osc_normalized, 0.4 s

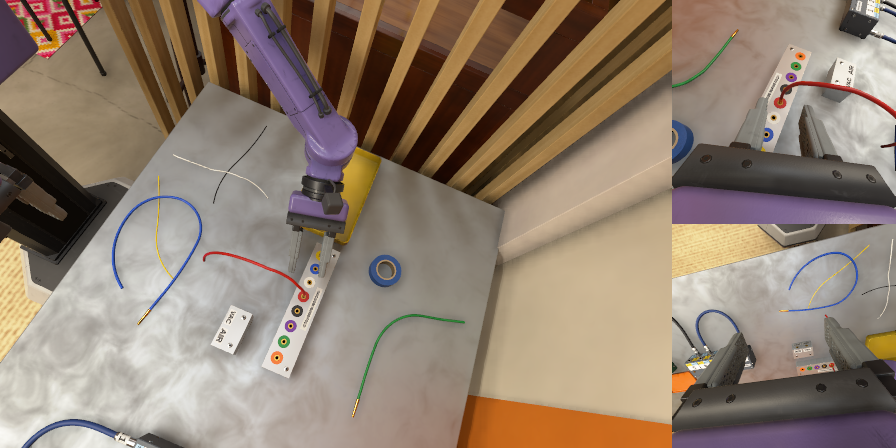R 405 -129 275, 0 0 -100, 0 100 0, 94. L 684 41 82, 22 -77 -59, -96 -26 -2, 40. Camera 702 -126 683, -1 40 -92, 91 39 16

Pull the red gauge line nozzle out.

[0.000, 0.000, 0.000, 0.000, 0.000, 0.000, -1.00, 0.011, -0.004, -0.013, -0.005, 0.012, 0.025, 0.14]
